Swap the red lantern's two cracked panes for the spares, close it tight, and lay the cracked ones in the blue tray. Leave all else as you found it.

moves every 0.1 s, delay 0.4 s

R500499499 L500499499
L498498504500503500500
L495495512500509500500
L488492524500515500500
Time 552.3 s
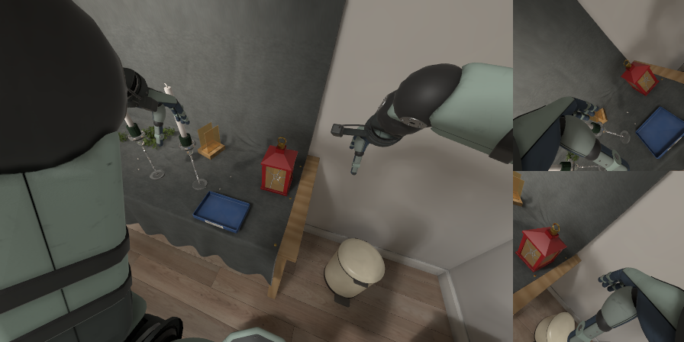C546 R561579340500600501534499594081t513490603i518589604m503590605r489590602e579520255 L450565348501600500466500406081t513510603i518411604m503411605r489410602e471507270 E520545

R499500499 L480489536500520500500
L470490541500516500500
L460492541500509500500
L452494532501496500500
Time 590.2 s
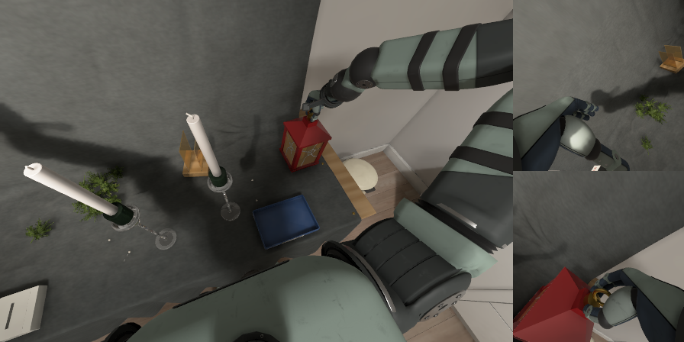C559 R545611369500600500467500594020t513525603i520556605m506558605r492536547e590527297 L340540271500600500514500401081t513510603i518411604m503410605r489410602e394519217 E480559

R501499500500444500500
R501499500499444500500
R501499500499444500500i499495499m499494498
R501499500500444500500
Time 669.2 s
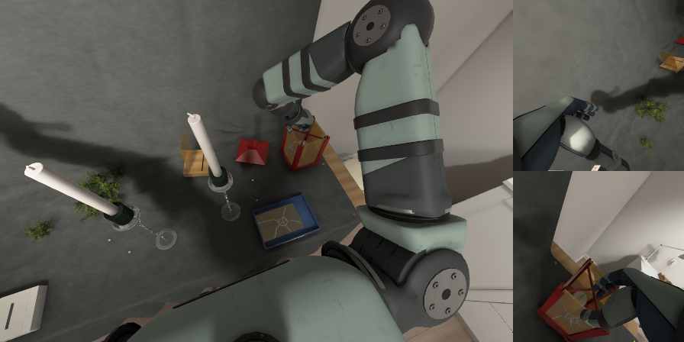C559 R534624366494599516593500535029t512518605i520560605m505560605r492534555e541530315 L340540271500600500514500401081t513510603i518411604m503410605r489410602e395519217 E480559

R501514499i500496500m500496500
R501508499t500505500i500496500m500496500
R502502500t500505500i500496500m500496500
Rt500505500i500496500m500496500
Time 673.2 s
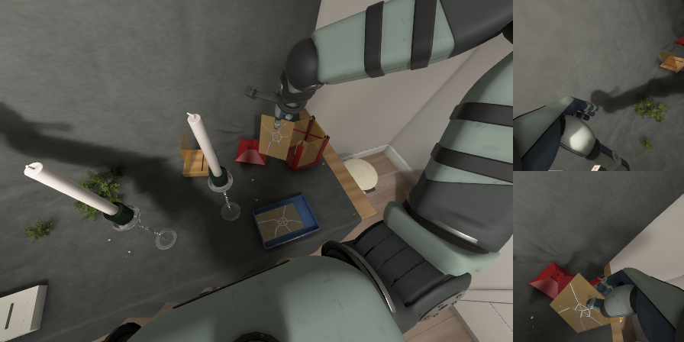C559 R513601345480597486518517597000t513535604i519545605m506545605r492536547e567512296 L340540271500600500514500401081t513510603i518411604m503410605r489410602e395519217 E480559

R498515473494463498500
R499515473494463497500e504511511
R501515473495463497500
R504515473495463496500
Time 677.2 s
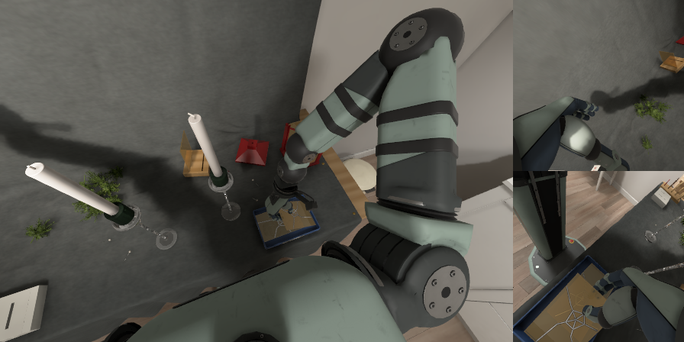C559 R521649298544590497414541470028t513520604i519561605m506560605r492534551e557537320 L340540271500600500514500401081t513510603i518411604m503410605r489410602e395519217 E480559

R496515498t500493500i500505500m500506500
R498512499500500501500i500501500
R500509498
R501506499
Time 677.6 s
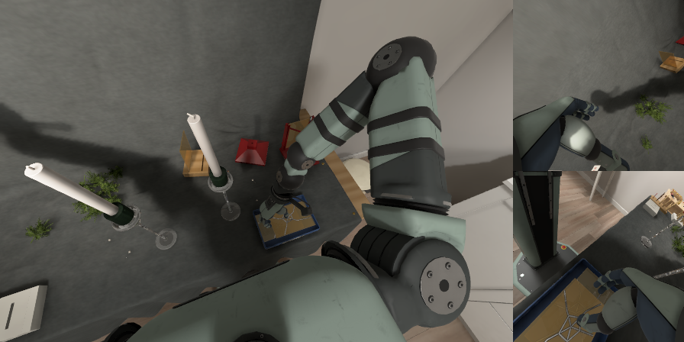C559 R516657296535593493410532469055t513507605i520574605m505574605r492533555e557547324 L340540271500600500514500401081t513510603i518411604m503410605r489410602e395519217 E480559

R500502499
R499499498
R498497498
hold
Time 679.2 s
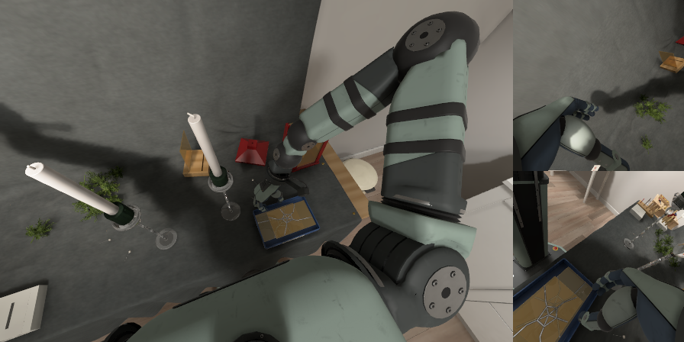C559 R510639311531595494408528471034t513517604i520563605m505563605r492533555e563533317 L340540271500600500514500401081t513510603i518411604m503410605r489410602e395519217 E480559

R460487544502504506500t500501500i500499500m500499500r500500501
R456492542503504506500t500503500i500499500m500498500r500500501
R453497538502505506500t499494501i500502501m500502501r500500501
R450499534502505507500
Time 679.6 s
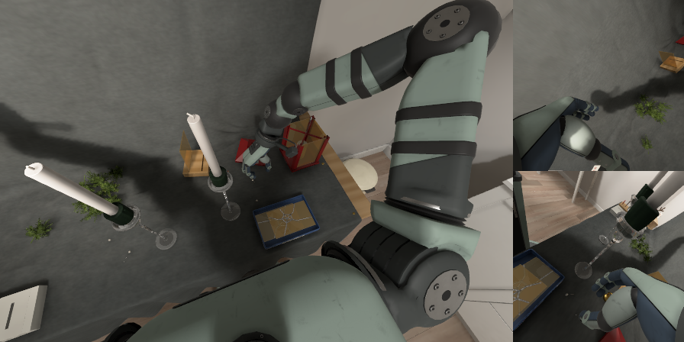C559 R498627332523597493405521476029t513519604i520561605m505561605r492534555e560532316 L340540271500600500514500401081t513510603i518411604m503410605r489410602e395519217 E480559

R447500530503504507500
R444500525503504506500t500498500
R442500518503505506500
R440500513503505506500
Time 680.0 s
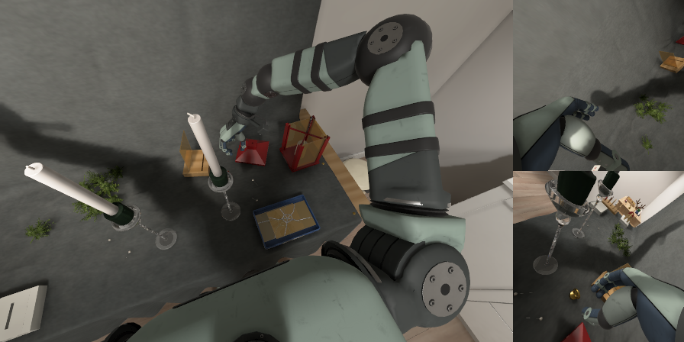C560 R477625348514599494402513483028t513520604i520560605m505560605r492534556e545540321 L340540271500600500514500401081t513510603i518411604m503410605r489410602e395519217 E480559

R443500508503504505500
R449499505503503504500
R462499502503503504500
R475500500
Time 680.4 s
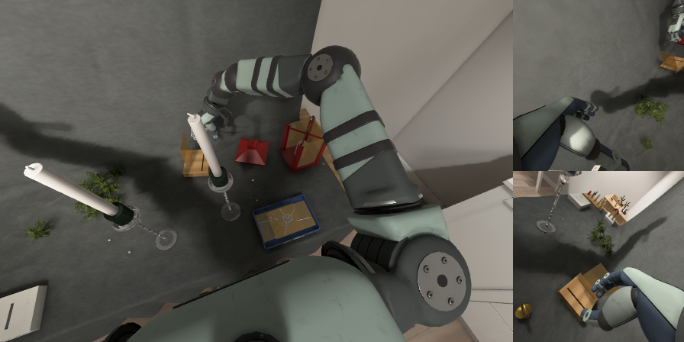C560 R452625357506600497401505489030t513518604i519560606m505560605r492534556e526551321 L340540270500600500514500401081t513510603i518411604m503410605r489410602e395519217 E480559

R489499499
hold
hold
hold
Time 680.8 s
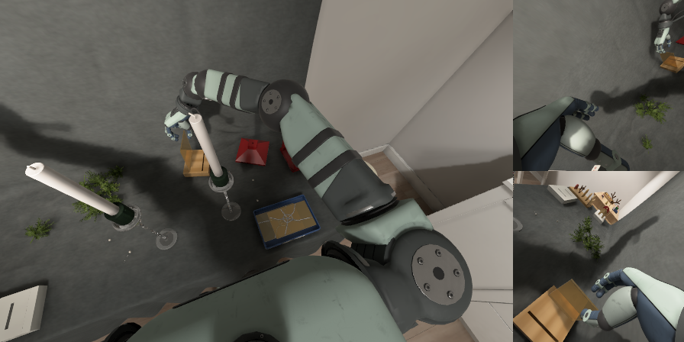C559 R434625359501600499400501493030t513518604i519560606m505560605r492534556e512560317 L340540271500600500514500401081t513510603i518411604m503410605r489410602e396519217 E480559

hold
hold
hold
hold
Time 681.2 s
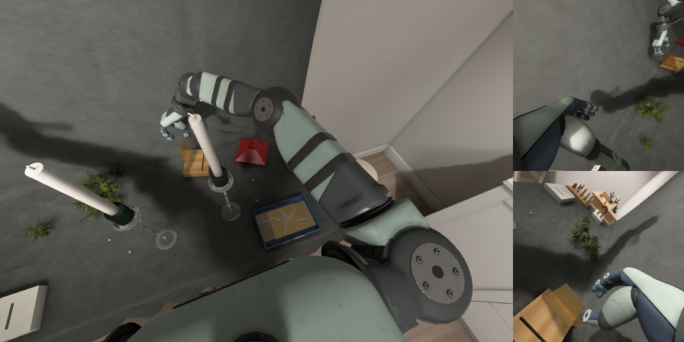C560 R433625359501600500400501493030t513518604i519560606m505560605r492534556e510561316 L340540271500600500514500401081t513510603i518411604m503410605r489410602e395519217 E480559

hold
R503507499500501502500t500503500i500495499m500497500
R503515499500501504500t500505500i500494499m500495500
R503519499500501503500i500494500
R502517499500501502500t500504500m500495500
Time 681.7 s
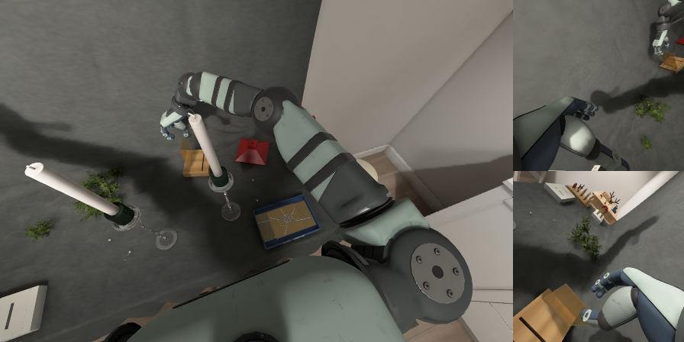C560 R433625359501600500400501493030t513518604i519560606m505560605r492534556e510561316 L340540271500600500514500401081t513510603i518411604m503410605r489410602e395519217 E480559

R501515498t500503500i500496500m500495500
R502513498t500503500i500495500m500495500
R502508498t500503500i500495500m500495500
R502502499500499501500t500504500i500495500m500495500
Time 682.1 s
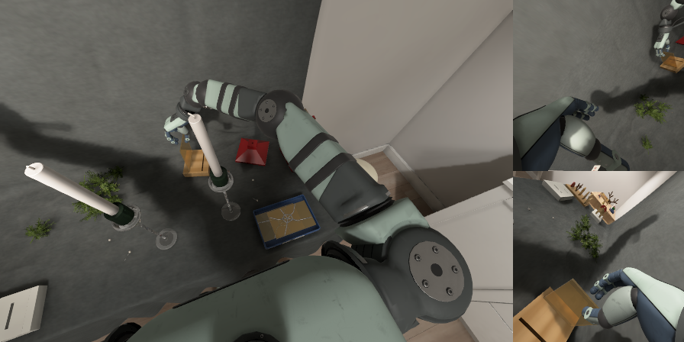C560 R433633359497600499400496495020t513523604i519554605m505555605r492534556e512565317 L340540271500600500514500401081t513510603i518411604m503410605r489410602e395519217 E480559

Rt500504500i500495500m500495500
R502499499500500500500t500504500i500495500m500495500
Rt500504500i500495500m500495500
Rt500504500i500495500m500495500
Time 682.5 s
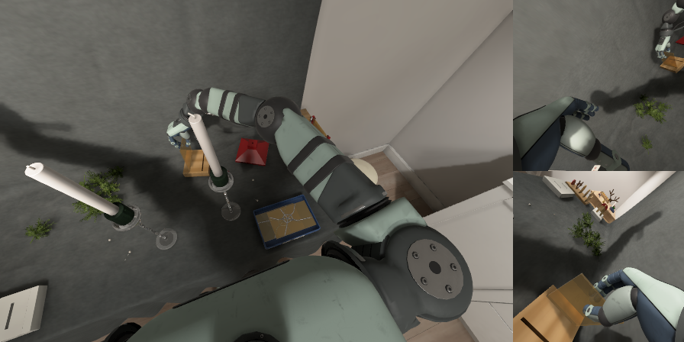C559 R433636359496600500400496495011t513526604i520549605m505549605r492534555e512568318 L340540271500600500514500401081t513510603i518411604m503410605r489410602e395519217 E480559

Rt500502499i500498499m500499499
Rt501513495i498494497m500495497r500500499
Rt503525488i497489494m499490493r500500497
Rt504531483i496485492m499486491
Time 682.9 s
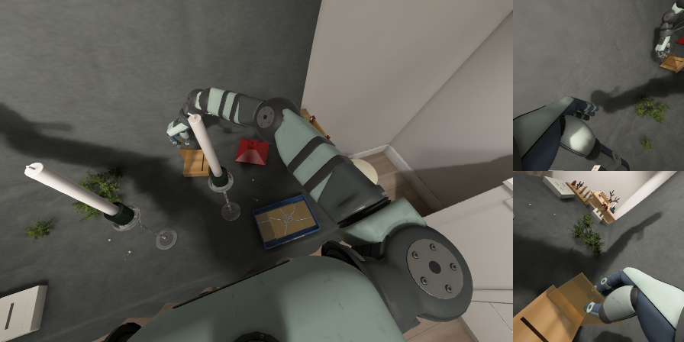C559 R433636359496600500400496495001t513530605i520544606m505544605r492534555e512568318 L340540271500600500514500401081t513510603i518411604m503410605r489410602e395519217 E480559

R502499498
Ri496485492r500500498
Rr500500498
Rm499486491r500500498
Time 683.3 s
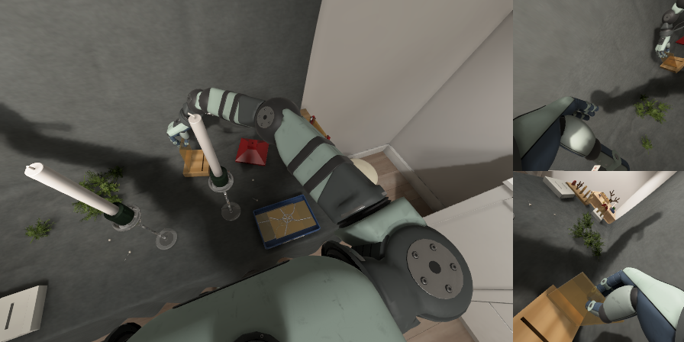C560 R433636359496600499400496495000t513533603i520542605m505543604r492534553e512568317 L340540271500600500514500401081t513510603i518411604m503410605r489410602e395519217 E480559

Ri496484492r500500498
R502497499
R502490499r500500498
R502481499
R503474499
R505472499m498486492r500501499
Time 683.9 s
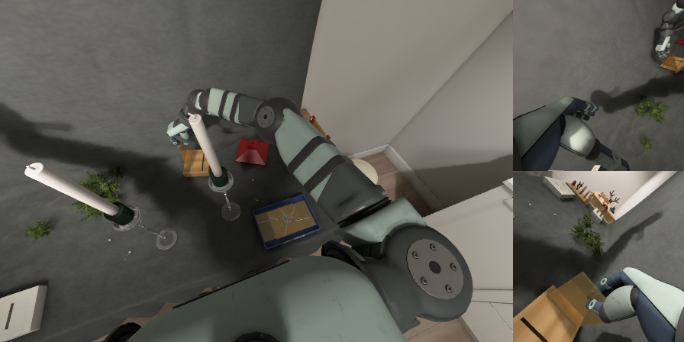C560 R433636359496600499400496495000t513533603i519542605m506542604r492534550e512568318 L340540271500600500514500401081t513510603i518411604m503410605r489410602e395519217 E480559

R512471501500499500500
R521470504500498500500
R535468509500497500500
R546466511500495500500r500501499
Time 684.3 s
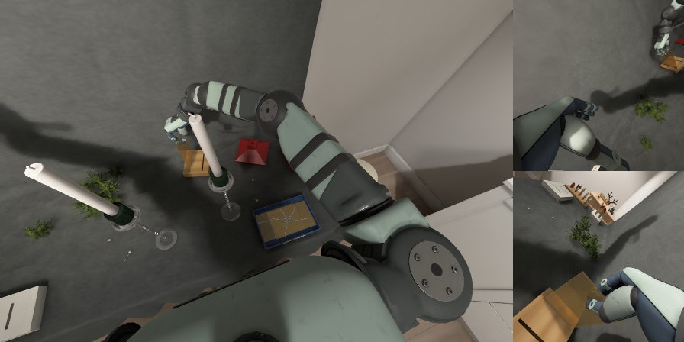C560 R433628359496600500400496495000t513533603i519542605m506542604r492534549e514561318 L340540270500600500514500401081t513510603i518411604m503410605r489410602e396519217 E480559

R552465511499494500500
R553466508499495500500e539480504
R553466501500496500500
R552465491500497500500
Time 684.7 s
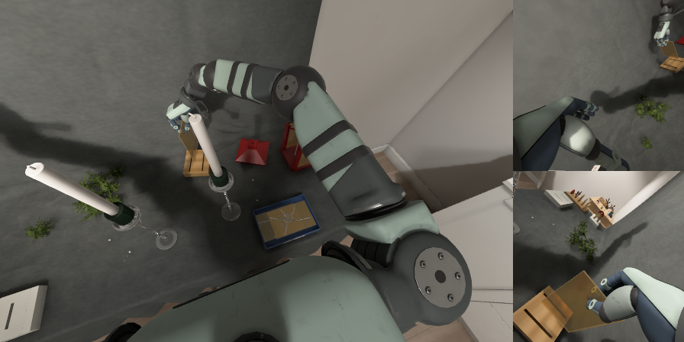C560 R444616362496600500400496491000t513533603i519543605m505542604r492535548e526549320 L340540271500600500514500401081t513510603i518411604m503410605r489410602e396519217 E480559

R550467479
R546469469499501500500
R542472460499503500500
R539475456500505499500
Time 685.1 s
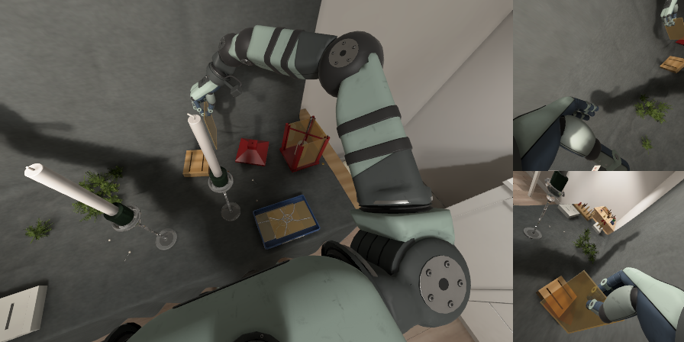C560 R466601364496600500401496484000t513533603i519543605m505542604r492536547e545537320 L340540270500600500514500401081t513510603i518411604m503410605r489410602e395519216 E480559

R539477457500513499500
R540480462499522499500
R536486476499529500500
R530493491500533500500
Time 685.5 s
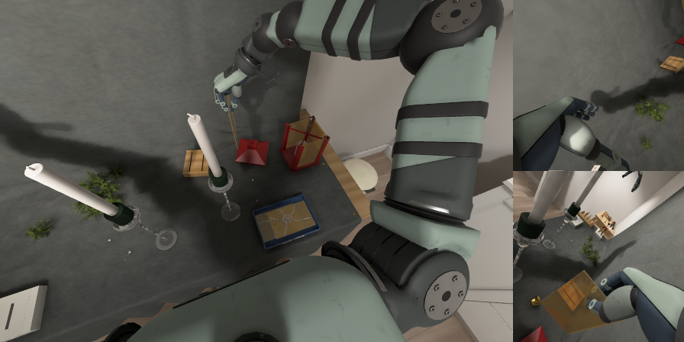C560 R485589351495600499401495486000t513533603i519543605m505542605r492536547e568525309 L340540270500600500514500401081t513510603i518411604m503410605r489410602e395519217 E480559

R524499503500536499500e517500484
R519501510500536499500e509504495
R516502513500536499500e502505503
R516503513500536499500e494497503
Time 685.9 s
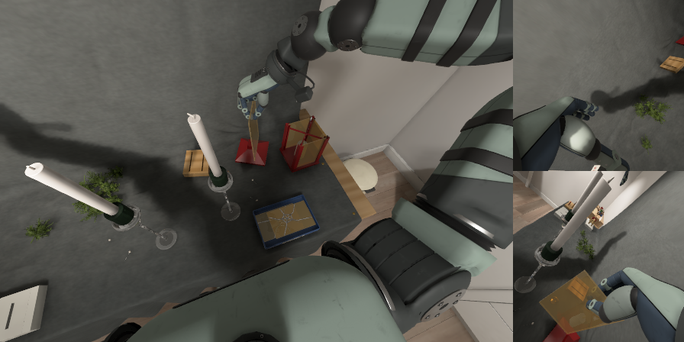C559 R500582338495600501402495521000t513533603i519543605m505542605r492536547e587522296 L340540271500600500514500401081t513510603i518411604m503410605r489410602e394520217 E480559

R517503513500536499500e486488500
R517502513500536499500
R517503513500536499500
R516503514501536500500
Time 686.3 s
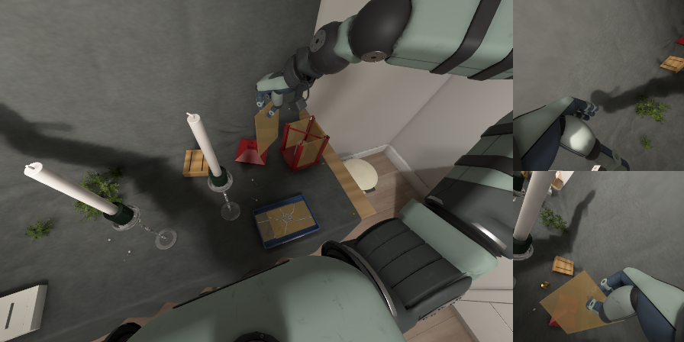C559 R508582342497600502428496569000t513533603i519543605m505542605r492536547e589523294 L340540271500600500514500401081t513510603i518411604m503410605r489410602e394519217 E480559

R516503514501536500500t503528485m499486491
R517503514500537499500
R517503514500537500500
R516503514500536500500
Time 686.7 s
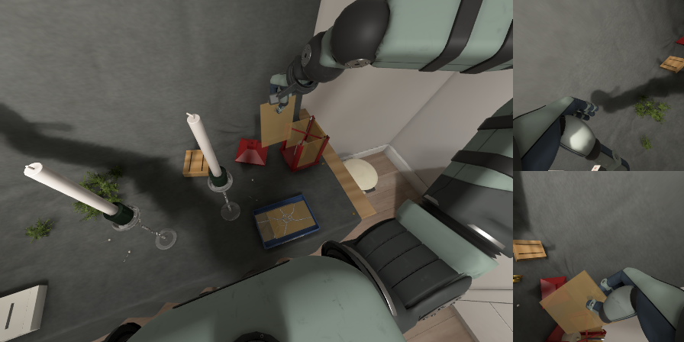C559 R515584349499600503473497596000t513533603i519543605m505542605r492536547e579516294 L340540271500600500514500401081t513510603i518411604m503410605r489410602e394519217 E480559

R517503513500536500500e454493503
R517503513500536499500e448492498
R517502514501536499500e449499501
R516503514501535500500e453506505
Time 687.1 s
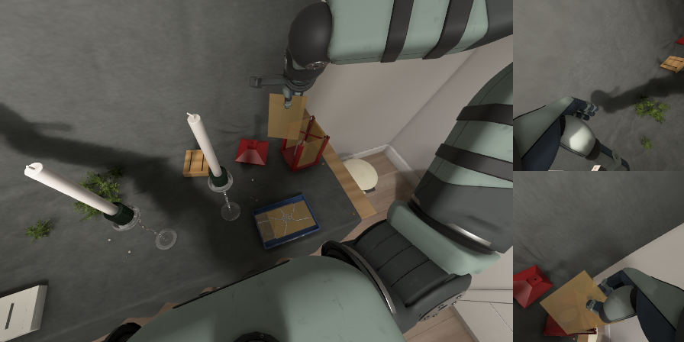C559 R522586355501600503527497596000t513533603i519543605m504542605r492536547e563511297 L340540271500600500514500401081t513510603i518411604m503410605r489410602e395519217 E480559

R515506512501532500500e458511507
R513509510500526500500e464513509
R510512506500517500500e474513508
R506513503501509500500e486511508
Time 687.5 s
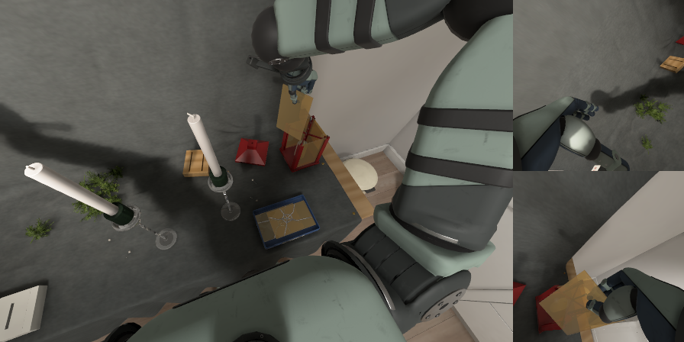C559 R529587361503600502572497569000t513533603i519543605m504542605r492536547e542510297 L340540271500600500514500401081t513510603i518411604m503410605r489410602e395519217 E480559

R504509500500504500500e494507506
R502503499500501500500
hold
hold
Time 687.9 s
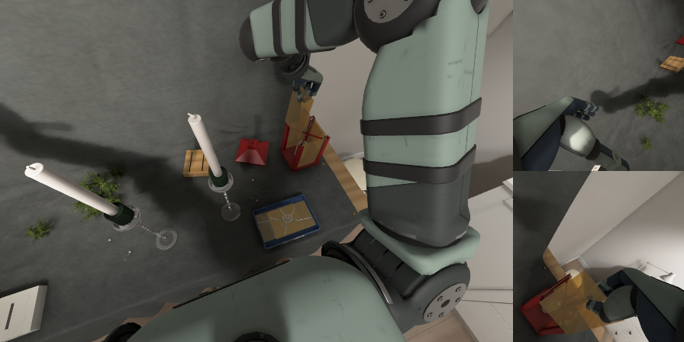C560 R533592365503600501591497541000t513533603i519543605m504542605r492536547e532515300 L340540271500600500514500401081t513510603i518411604m503410605r489410602e395519217 E480559

R502499499
hold
R502501499501500499500
R502503499502500497500
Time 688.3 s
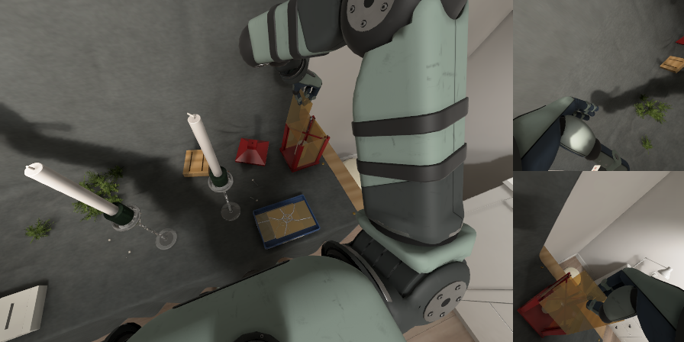C559 R533594365503600501592496539000t513533603i519543605m504542605r492536547e531516301 L340540271500600500514500401081t513510603i518411604m503410605r489410602e395519217 E480559

R501505498503500495500
R501505498504500495500
R501504499504500496500
R502501499
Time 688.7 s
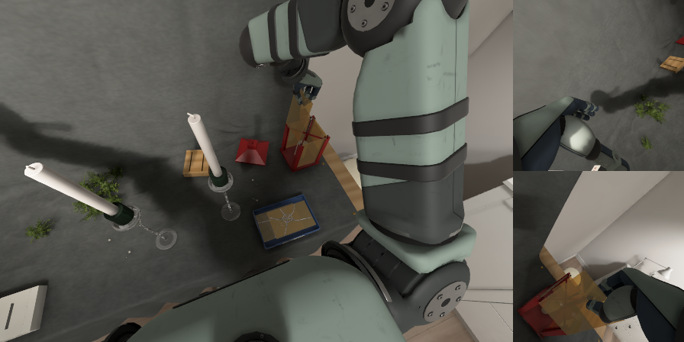C560 R533594365505600502592495539000t513533603i519543605m504542605r492536547e530516301 L340540271500600500514500401081t513510603i518411604m503410605r489410602e395519217 E480559

hold
hold
hold
R501501499
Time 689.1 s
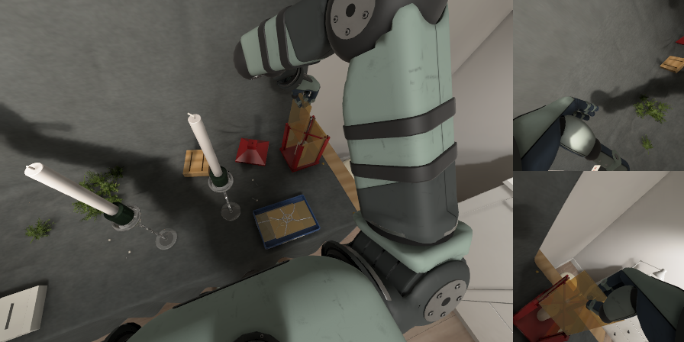C559 R534596365511599507591487539000t513533603i519543605m504542605r492536547e528517301 L340540271500600500514500401081t513510603i518411604m503410605r489410602e395519217 E480559

R501503499
R501505499500500499500
R502505499t503527486i496483491
R502505499
